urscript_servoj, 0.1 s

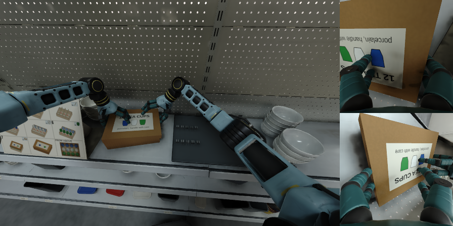R joints 66 12 -49 59 85 -82 -56, 589 15 104, -1 66 -75, -1 75 66, 99, tips 19 -58 131, 19 58 131, -19 58 131, -19 -58 131. L joints 106 31 -120 66 121 -72 -63, 588 202 82, 1 -17 -98, -1 98 -17, 104, tips 19 62 130, 19 -58 131, -19 -58 131, -19 62 130. Torso joints 767. Base. Head -8 42. Camera 134 -10 524, 73 -11 -67, -15 -99 0
servoj([1.1513, 0.2143, -0.8510, 1.0247, 1.4786, -1.4251, -0.9846]) # right
rq_move(28) # right
set_thumb([0.019, -0.058, 0.131]) # right
set_index([0.019, 0.058, 0.131]) # right
set_middle([-0.019, 0.058, 0.131]) # right
set_ring([-0.019, -0.058, 0.131]) # right
servoj([1.8517, 0.5487, -2.0941, 1.1559, 2.1036, -1.2507, -1.1038]) # left
rq_move(19) # left
set_thumb([0.019, 0.062, 0.130]) # left
set_index([0.019, -0.058, 0.131]) # left
set_middle([-0.019, -0.058, 0.131]) # left
set_ring([-0.019, 0.062, 0.130]) # left
set_torso([0.767])
set_base([0.000, 0.000, 0.0000])
set_head([-0.1482, 0.7347])

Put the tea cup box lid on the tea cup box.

servoj([1.1579, 0.2053, -0.8447, 1.0248, 1.4808, -1.4172, -0.9703]) # right
rq_move(62) # right
set_thumb([0.018, -0.052, 0.132]) # right
set_index([0.019, 0.058, 0.132]) # right
set_ring([-0.019, -0.052, 0.132]) # right
servoj([1.8440, 0.5486, -2.0876, 1.1489, 2.1099, -1.2514, -1.1125]) # left
rq_move(55) # left
set_thumb([0.018, 0.053, 0.133]) # left
set_index([0.019, -0.049, 0.133]) # left
set_middle([-0.019, -0.048, 0.133]) # left
set_ring([-0.019, 0.048, 0.133]) # left
set_base([0.000, 0.000, -0.0004])
